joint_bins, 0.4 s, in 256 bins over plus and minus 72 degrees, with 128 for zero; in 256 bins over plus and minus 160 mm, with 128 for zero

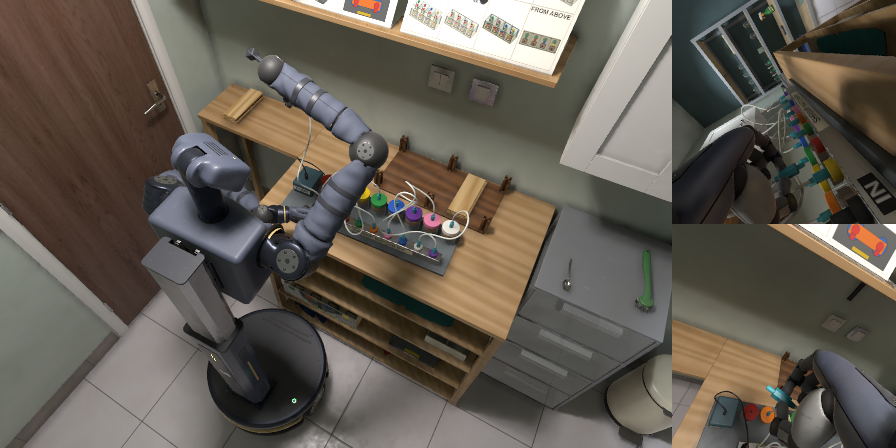R joints 133 19 -83 93 95 -101 93, 465 -5 1354, 5 16 -99, 96 -27 0, 2, tips 19 34 106, 19 57 107, 7 45 62, -10 43 56, -22 42 50. L joints 54 25 -102 125 -33 -51 2, 408 -110 975, 94 -28 -17, 28 96 -2, 1, tips 18 -35 105, 18 -57 108, 7 -45 63, -10 -43 56, -22 -42 51. Torso joints 724. Base. Camera -391 -619 2204, 50 29 -81, 47 -88 -3

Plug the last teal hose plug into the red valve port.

120 129 118 126 118 130 93 0 128 128 128 128 128 128 128 128 128 128 128 128 128 128 128 128 112 130 116 134 120 125 0 128 128 128 128 128 128 128 128 128 128 128 128 128 128 128 127 128 128 128
